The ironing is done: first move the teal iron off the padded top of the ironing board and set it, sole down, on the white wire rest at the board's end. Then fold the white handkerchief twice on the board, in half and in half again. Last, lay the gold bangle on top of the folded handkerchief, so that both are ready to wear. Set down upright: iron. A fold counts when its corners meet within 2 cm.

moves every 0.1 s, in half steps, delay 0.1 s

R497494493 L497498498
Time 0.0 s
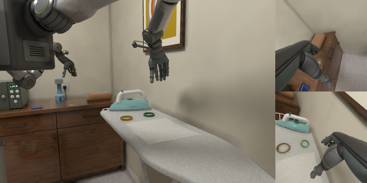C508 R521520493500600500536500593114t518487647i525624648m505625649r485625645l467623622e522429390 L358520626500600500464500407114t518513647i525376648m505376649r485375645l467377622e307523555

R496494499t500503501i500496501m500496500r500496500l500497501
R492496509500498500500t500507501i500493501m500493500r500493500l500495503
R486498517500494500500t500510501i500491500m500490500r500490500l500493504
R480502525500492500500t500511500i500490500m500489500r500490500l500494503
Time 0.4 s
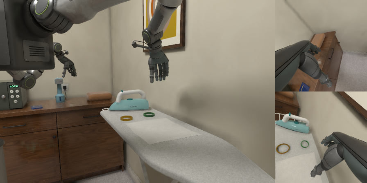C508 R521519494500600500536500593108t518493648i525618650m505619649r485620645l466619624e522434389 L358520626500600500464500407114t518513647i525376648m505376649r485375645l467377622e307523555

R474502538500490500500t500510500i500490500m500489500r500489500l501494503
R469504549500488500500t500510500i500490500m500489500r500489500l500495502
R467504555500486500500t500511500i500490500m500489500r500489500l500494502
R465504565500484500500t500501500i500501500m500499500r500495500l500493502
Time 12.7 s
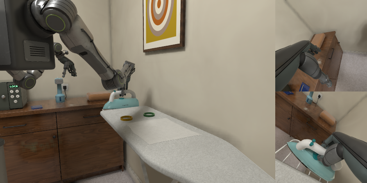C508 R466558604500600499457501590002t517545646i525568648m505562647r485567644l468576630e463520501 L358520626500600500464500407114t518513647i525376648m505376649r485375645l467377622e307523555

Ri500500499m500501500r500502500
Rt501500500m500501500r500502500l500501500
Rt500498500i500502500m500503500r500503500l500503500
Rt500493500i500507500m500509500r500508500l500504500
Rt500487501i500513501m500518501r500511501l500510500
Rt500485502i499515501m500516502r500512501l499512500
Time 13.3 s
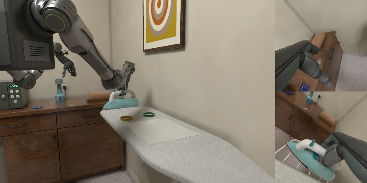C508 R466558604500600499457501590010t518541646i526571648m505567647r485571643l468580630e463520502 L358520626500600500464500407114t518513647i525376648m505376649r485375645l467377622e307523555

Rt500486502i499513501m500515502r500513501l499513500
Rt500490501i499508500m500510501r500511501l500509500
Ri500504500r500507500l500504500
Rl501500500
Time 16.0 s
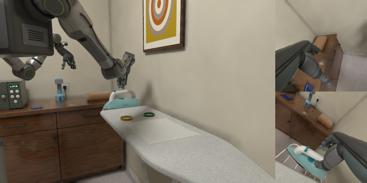C508 R466541604500600499457501590050t518522648i525589649m505590649r485590644l467593630e463504502 L358503626500600500464500407114t518513647i525376648m505376649r485375645l467377622e307507556

hold
hold
R508492478t500499500i500502500m500501500r500501500l500501500
R519490455t500496500i500505500m500505500r500505500l500504500
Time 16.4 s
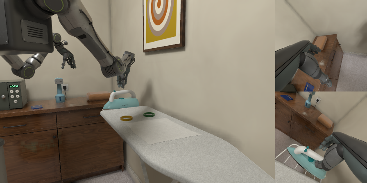C508 R466541604500600499457501590050t518522648i525589649m505590649r485590644l467593630e463502501 L358502626500600500464500407114t518513647i525376648m505376649r485375645l467377622e307506555

R533488421t500492500i500508500m500508500r500508500l500507500
R544488397t500490500i500510500m500510500r500510500l500510500
R551492380t500489500i500511500m500510500r500511500
R556500373t500488500i500511500m500511500r500511500l501506499
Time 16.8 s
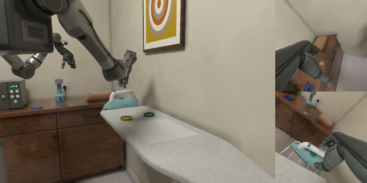C508 R471539594501600500457500590065t517515648i525597649m505598649r485598645l467601630e467508493 L358502626500600500464500407114t518513647i525376648m505376649r485375645l467377622e306506555

R558510370t500488500i500511500m500511500r500511500l501506498
R557516372499498502500t500488500i500511500m500511500r500511500l500509497
R557522372t500489500i500511500m500511500r500511500l499509497
R555526371t501490499i500507501m500511500r500509500l499510496
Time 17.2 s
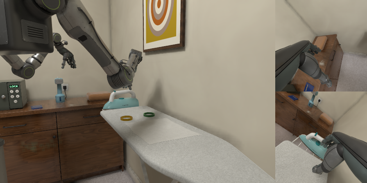C508 R480540574501600500457500590094t517500648i525612649m505612649r485613645l468610628e476516475 L358502626500600500464500407114t518513647i525376648m505376649r485375645l467377622e306506555

R557528372497498501500t501491499i500508499m500510500r500508500l499509495
R556528373i500505499m500506500r500506500
R556528373
R554528372499498502500
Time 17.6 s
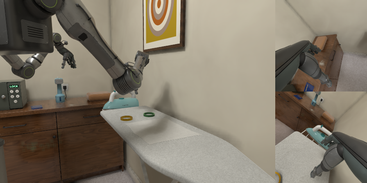C508 R490544553500600500456500590114t518488647i525621649m505624649r485624645l467619624e486518454 L358502626500600500464500407114t518513647i525376648m505376649r485375645l467377622e306506555

R554528372500496500500
R553528374
R555528375
R555528375499498502500
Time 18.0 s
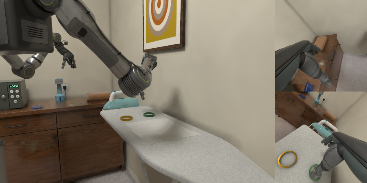C508 R499549532500600500455500589114t518487647i525624648m505625649r485625645l467619624e494516431 L358502626500600500464500407114t518513647i525376648m505376649r485375645l467377622e307506555

R555528375
R553528374
R553528374500498500500
R553528374
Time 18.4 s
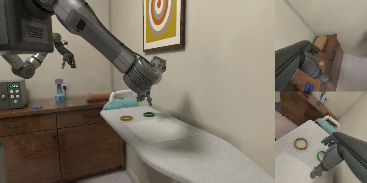C508 R508555512500600500454500589114t518487647i525624648m505625649r485625645l467619624e501508410 L358502626500600500464500407114t518513647i525376648m505376649r485375645l467377622e307506555

R553528374
R555528375498498499500
R555526375
R553526378500498500500
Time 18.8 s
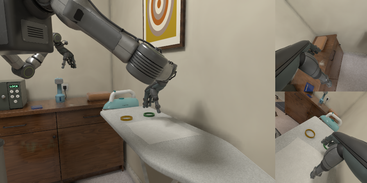C508 R517560491500600500453500588114t518487647i525624648m505625649r485625645l467619624e504498391 L358502626500600500464500407114t518513647i525376648m505376649r485375645l467377622e307505555

R544522394
R536518413
R525512439
R517506458
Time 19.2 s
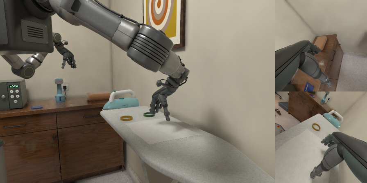C508 R526564473499600501452499588114t518487647i525624648m505625649r485625645l467619624e505488379 L358502625500600500464500407114t518513647i525376648m505376649r485375645l467377622e306505555

R509502477
hold
R499498494
R497498498
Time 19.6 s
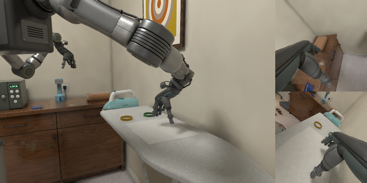C508 R528565468500600500452499588114t518487647i525624648m505625649r485625645l467619624e506486377 L358502626500600500464500407114t518513647i525376648m505376649r485375645l467377622e306505555

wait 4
R497498501
hold
hold
R496498499
hold
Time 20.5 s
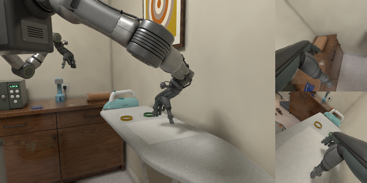C508 R528565468500600500452500588114t518487647i525624648m505625649r485625645l467619624e505486377 L358502626500600500464500407114t518513647i525376648m505376649r485375645l467377622e307505555

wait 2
Ri501500500r500491501l499502499
Ri502500500m501500500r500455495l501479506
Ri502500500m502500500r502427464l506442494
Ri502501500m503500500r503438440l509429463
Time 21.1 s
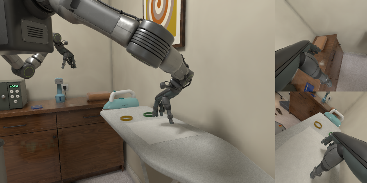C508 R528565468500600500452500588114t518487647i527622649m505625649r485594644l468606629e505486377 L358502626500600500464500407114t518513647i525376648m505376649r485375645l467377622e306505555

Ri501502499m502500500r502470443l505454442
Rl502486457
Rr501500491l500501480
Rr501500498l500501496
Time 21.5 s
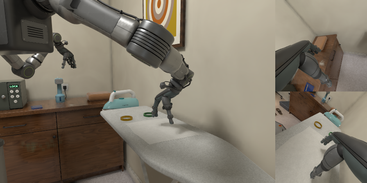C508 R528565468500600500452500588114t518487647i528624648m508624649r488547581l474546575e505486377 L358502626500600500464500407114t518513647i525376648m505376649r485375645l467377622e306505555

Rr500501498l501500498
Rl500500498
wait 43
R498512499500498500500
R497526498
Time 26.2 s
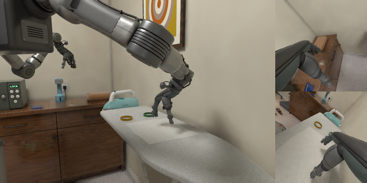C508 R528565468500600500452500588114t518487647i528624648m508624649r488548578l474546571e505486377 L358502626500600500464500407114t518513647i525376648m505376649r485375645l467377622e307505555

R497542498
R497548498
R498544499503500499500
R497534498
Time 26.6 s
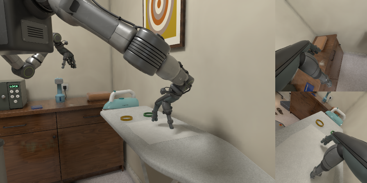C508 R528572468499600500451499587114t518487647i528624648m508624649r488548578l474546571e503491379 L358502626500600500464500407114t518513647i525376648m505376649r485375645l467377622e307505555

R496520499
hold
hold
hold
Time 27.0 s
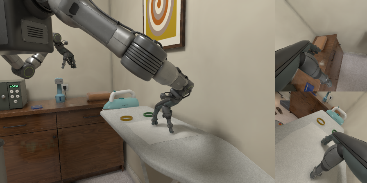C508 R528576468499600501451499587114t518487647i528624648m508624649r488548578l474546571e501495380 L358502626500600500464500407114t518513647i525376648m505376649r485375645l467377622e307505555

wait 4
R497498498
R497502498
R498504499
R498506499
R498504499
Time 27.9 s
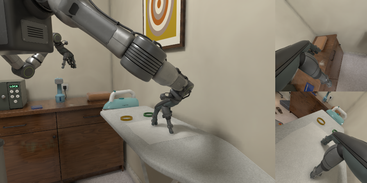C508 R528577468499600501451499587114t518487647i528624648m508625649r488548578l474546571e501495380 L358502626500600500464500407114t518513647i525376648m505376649r485375645l467377622e307505555

R498506499
hold
hold
Rt499501500
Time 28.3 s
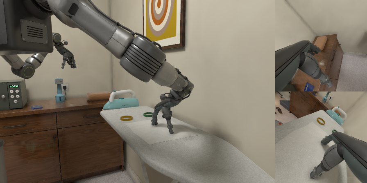C508 R528577468499600502451498587114t518486647i528624648m508624649r488548578l474546571e501496381 L358502625500600500464500407114t518513647i525376648m505376649r485375645l467377622e307505555

Rm499501500
hold
Rt499502501
Rm499501501
hold
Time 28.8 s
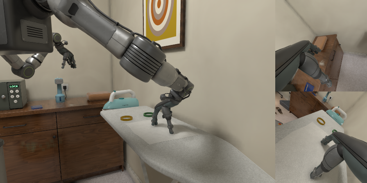C508 R528577468499600502451498587114t518486647i528624648m508624649r488548578l474546571e501496381 L358502625500600500464500407114t518513647i525376648m505376649r485375645l467377622e307505555

Rm500502501
Rt499502500
Rt499503500
hold
hold
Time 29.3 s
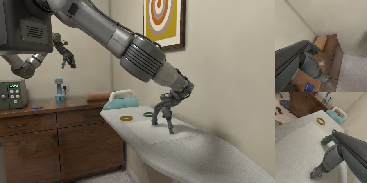C508 R528577468499600502451498587114t518487646i528624648m508624649r488548578l474546571e501496381 L358502625500600500464500407114t518513647i525376648m505376649r485375645l467377622e307505555

Rm499502500
R497504498
R496504485t500504500
R494504467498504499500t500505501
R491504450498506499500
R487504438497508501500t503503502
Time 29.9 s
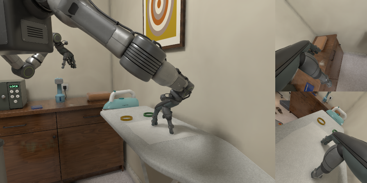C508 R528577467500600502452498587114t515490646i528624648m506628649r488548578l474546571e500495379 L358502626500600500464500407114t518513647i525376648m505376649r485375645l467377622e307505555

R487504430499510502500t505500501m501497501
R487504428499510502500t506499500m501496501
R489506429500510500500t507497499m501496501
R487506430500510500500t507496499m501495500
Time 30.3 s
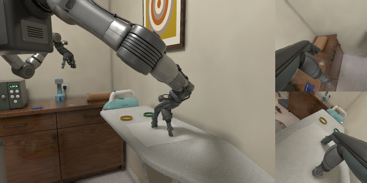C508 R526577457500600501456499590113t515495648i528624648m507628649r488548578l474546571e499490371 L358502626500600500464500407114t518513647i525376648m505376649r485375645l467377622e307505555

R488506429500510500500t506497500m501494501
R487506430499510502500t505497500m501493501
R488506429499510502500m501494501
R488506429499510502500
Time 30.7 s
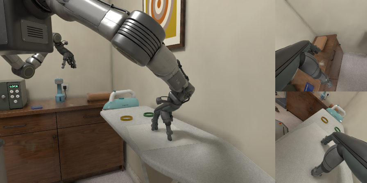C508 R524577447500600501460499592114t518494648i528624648m507626649r488548578l474546571e497483363 L358502626500600500464500407114t518513647i525376648m505376649r485375645l467377622e307505555

R488506429500508500500m501494501
R488506429500508500500
R488506429500510500500
R488506429499510502500
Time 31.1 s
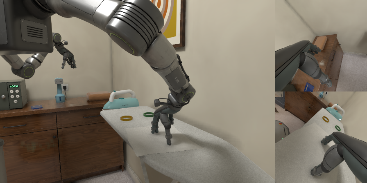C508 R523577437500600501465499594113t520494648i528624648m508625649r488548578l474546571e495477356 L358502626500600500464500407114t518513647i525376648m505376649r485375645l467377622e307505555

R488506429499510502500
R488506429500510500500t502497499
R490506427500510500500
R490506427500510500500
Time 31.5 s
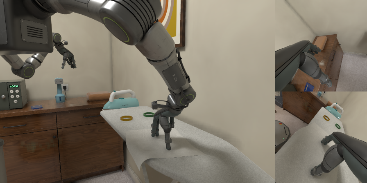C508 R521577427500600501470499595113t520494648i528624648m508625649r488548578l474546571e493471350 L358502626500600500464500407114t518513647i525376648m505376649r485375645l467377622e307505555

R490506427500508500500m500495501
R488506429500508500500t502497500
R489506432499508502500
R490506437499508502500
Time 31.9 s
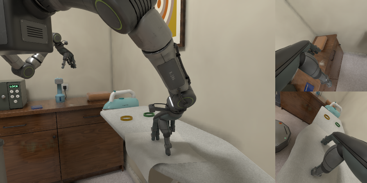C508 R520577416500600502474498597112t519495647i528624648m508624649r488548578l474546571e490466345 L358502626500600500464500407114t518513647i525376648m505376649r485375645l467377622e307505555

R493506454
R496506471500504500500
hold
hold
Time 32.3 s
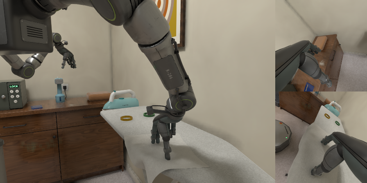C508 R519577409500600501477498597112t519495648i528624648m508624649r488548578l474546571e489463343 L358502626500600500464500407114t518513647i525376648m505376649r485375645l467377622e307505555

hold
hold
hold
hold
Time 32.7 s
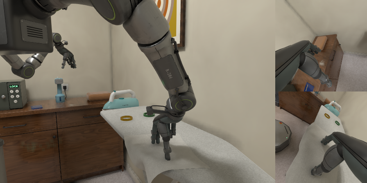C508 R519577409500600501478499597112t519495648i528624648m508624649r488548578l474546571e488463342 L358502626500600500464500407114t518513647i525376648m505376649r485375645l467377622e307505555

hold
hold
Rm500496501
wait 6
Rt503497499
hold
hold
hold
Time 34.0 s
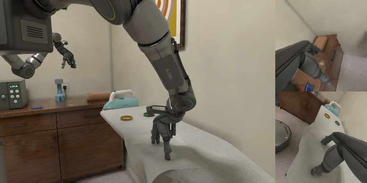C508 R519577409500600502478498597112t519494647i528624648m508625649r488548578l474546571e488463342 L358502626500600500464500407114t518513647i525376648m505376649r485375645l467377622e307505555

hold
hold
Rm499495501
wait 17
Rm500495500
hold
hold
hold
Rm500496501
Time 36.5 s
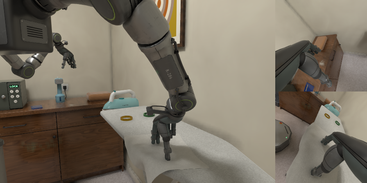C508 R519577409500600501477498597112t519494647i528624648m508624649r488548578l474546571e488463342 L358502626500600500464500407114t518513647i525376648m505376649r485375645l467377622e307505555

hold
hold
hold
hold
hold
Rm500496501
hold
Rm500497502
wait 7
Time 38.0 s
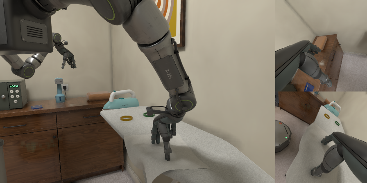C508 R519577409500600502478498597112t520494647i528624648m508624650r488548578l474546571e488463342 L358502626500600500464500407114t518513647i525376648m505376649r485375645l467377622e307505555

Rm499498500
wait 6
Rm500498500
hold
hold
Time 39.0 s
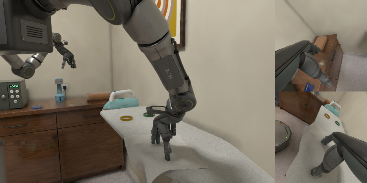C508 R519577409500600502477498597112t519494647i528624648m507624649r488548578l474546571e488463342 L358502626500600500464500407114t518513647i525376648m505376649r485375645l467377622e307505555

Rm500499501
hold
hold
hold
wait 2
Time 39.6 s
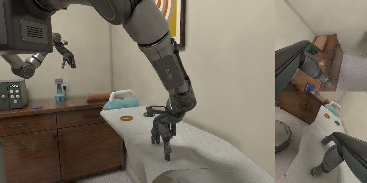C508 R519577409500600502478498597112t520494647i528624648m508625649r488548578l474546571e488463342 L358502626500600500464500407114t518513647i525376648m505376649r485375645l467377622e307505555

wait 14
Rm499499500
hold
hold
Rm499499501
hold
hold
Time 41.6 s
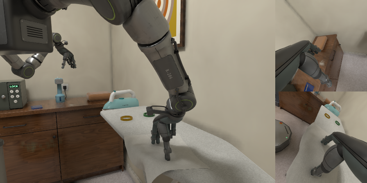C508 R519577408500600501477499597112t520494647i528624648m507625649r488548578l474546571e488463342 L358502626500600500464500407114t518513647i525376648m505376649r485375645l467377622e307505556

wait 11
Rm500499500
hold
hold
hold
Rm500500501
hold
hold
hold
